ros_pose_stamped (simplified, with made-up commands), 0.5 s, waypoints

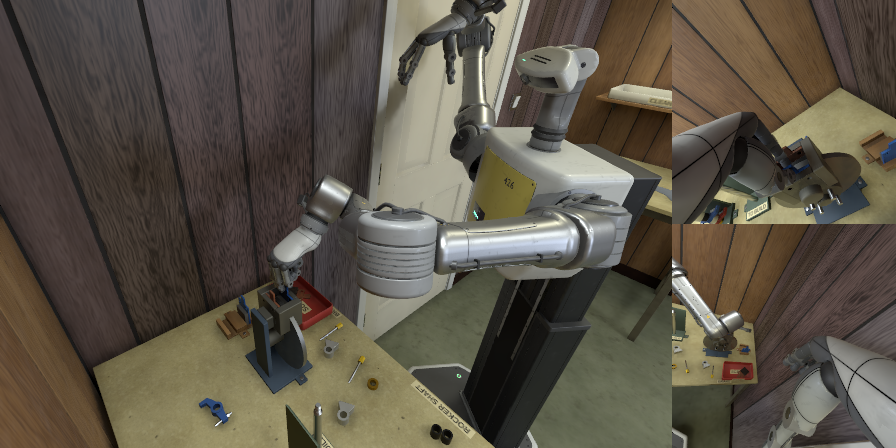R 256 -221 653, 0 0 -100, 100 0 0, 104, tips 9 -10 133, 25 112 135, 7 113 135, -11 113 131. L 622 64 252, 4 4 -100, -78 -62 -6, 0, tips 17 -41 134, 18 -61 136, 7 -49 68, -11 -46 60. Base. Camera 589 696 817, -10 -84 -53, -99 10 3
right_pose: {position: {x: 0.2561, y: -0.2214, z: 0.6532}, orientation: {x: -0.707, y: -0.707, z: 0.000, w: 0.001}}
right_gripper: {position: 0.1037}
right_thumb: {thumb_x: 0.0088, thumb_y: -0.0100, thumb_z: 0.1331}
right_index: {index_x: 0.0249, index_y: 0.1123, index_z: 0.1349}
right_middle: {middle_x: 0.0065, middle_y: 0.1127, middle_z: 0.1353}
right_ring: {ring_x: -0.0114, ring_y: 0.1131, ring_z: 0.1313}
left_pose: {position: {x: 0.6223, y: 0.0643, z: 0.2516}, orientation: {x: -0.900, y: 0.434, z: -0.011, w: 0.026}}
left_gripper: {position: 0.0000}
left_thumb: {thumb_x: 0.0170, thumb_y: -0.0411, thumb_z: 0.1336}
left_index: {index_x: 0.0178, index_y: -0.0606, index_z: 0.1358}
left_middle: {middle_x: 0.0070, middle_y: -0.0485, middle_z: 0.0676}
left_ring: {ring_x: -0.0110, ring_y: -0.0463, ring_z: 0.0600}
base: {forward: 0.0000, left: 0.0000, turn_left: 0.000}

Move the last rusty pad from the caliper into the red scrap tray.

right_pose: {position: {x: 0.2563, y: -0.2214, z: 0.6531}, orientation: {x: -0.707, y: -0.707, z: 0.000, w: 0.001}}
left_pose: {position: {x: 0.6433, y: 0.0787, z: 0.2790}, orientation: {x: -0.892, y: 0.453, z: -0.003, w: 0.009}}
left_gripper: {position: 0.0072}
left_thumb: {thumb_x: 0.0160, thumb_y: -0.0341, thumb_z: 0.1336}
left_index: {index_x: 0.0167, index_y: -0.0672, index_z: 0.1357}
left_middle: {middle_x: 0.0071, middle_y: -0.0471, middle_z: 0.0776}
left_ring: {ring_x: -0.0109, ring_y: -0.0432, ring_z: 0.0704}
